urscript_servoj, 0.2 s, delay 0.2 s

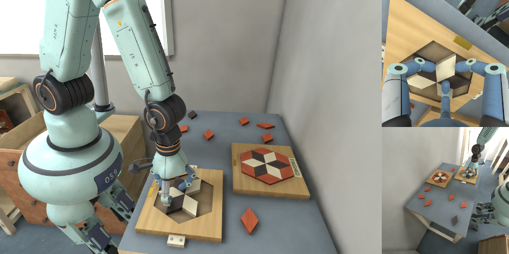R joints 10 18 134 -1 20 -109, 323 -66 26, 0 -3 -100, -18 98 -3, 42, tips 0 -29 133, 25 15 133, -24 15 133. Torso joints 274. Base. Camera 522 -455 509, -28 80 -53, 95 32 -2
servoj([0.1703, 0.3199, 2.3324, -0.0114, 0.3475, -1.9060])
rq_move(180)
set_thumb([0.000, -0.029, 0.133])
set_index([0.025, 0.015, 0.133])
set_middle([-0.024, 0.015, 0.133])
set_torso([0.274])
set_base([0.000, 0.000, 0.0000])

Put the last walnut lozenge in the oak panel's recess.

servoj([0.1690, 0.3125, 2.3326, -0.0119, 0.3549, -1.9043])
rq_move(173)
set_thumb([0.000, -0.031, 0.133])
set_index([0.028, 0.016, 0.133])
set_middle([-0.026, 0.016, 0.133])
set_base([0.000, 0.000, -0.0007])
